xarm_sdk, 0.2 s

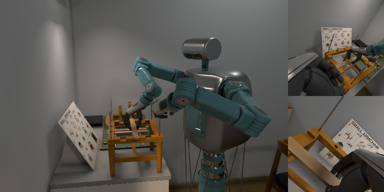R 506 -12 958, 1 -1 -100, 97 -26 1, 21, tips 15 29 124, 23 65 125, 6 65 125. L 457 286 1110, -58 -59 -57, -80 54 25, 8, tips 15 -35 124, 24 -58 125, 6 -59 125. Base. Camera 867 1101 1387, -34 -91 -22, -93 36 -1
right.set_servo_cartesian([506.0, -12.1, 958.0, 179.5, 0.3, 75.2])
right.set_gripper_position(184)
right.move_thumb(14.8, 29.0, 124.3)
right.move_index(23.5, 64.6, 125.5)
right.move_middle(5.9, 65.0, 125.3)
left.set_servo_cartesian([457.0, 285.6, 1110.1, 155.9, -51.5, -105.0])
left.set_gripper_position(70)
left.move_thumb(14.9, -35.3, 124.3)
left.move_index(23.8, -57.8, 125.2)
left.move_middle(6.0, -58.6, 124.8)
base.move(0.0, 0.0, 0.0)

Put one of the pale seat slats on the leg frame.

right.set_servo_cartesian([506.7, -12.9, 953.0, 183.2, 0.1, 75.2])
right.set_gripper_position(56)
right.move_thumb(16.4, 46.7, 118.7)
right.move_index(22.2, 54.8, 122.4)
right.move_middle(5.5, 56.3, 122.1)
left.set_servo_cartesian([456.8, 285.7, 1110.3, 155.9, -51.5, -105.0])
left.set_gripper_position(68)
left.move_thumb(14.8, -34.9, 124.5)
left.move_index(23.9, -58.0, 125.2)
left.move_middle(6.0, -58.8, 124.9)
base.move(0.0, -0.2, 0.0)
